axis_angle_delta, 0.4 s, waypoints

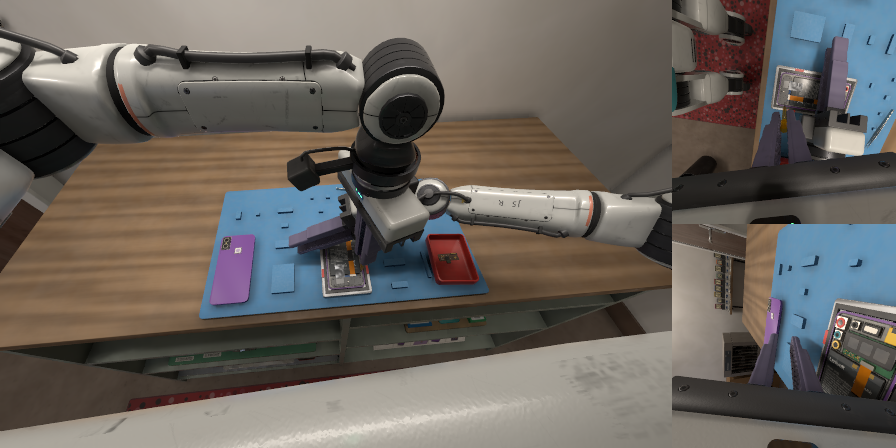R 414 28 56, 5 90 -44, -2 -44 -90, 20. L 338 -84 131, 0 0 -100, 96 27 0, 10. Base. Head -8 54. Camera 142 -10 495, 58 -8 -81, -13 -99 0

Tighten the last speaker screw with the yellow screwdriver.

right position: 0.0 0.0 0.0
left position: 0.0 0.0 0.3; rotation: 0.00 -0.02 1.00 2.0; gripper: 0.0
base: 0.0 0.0 0.0
head: -0.1 0.0
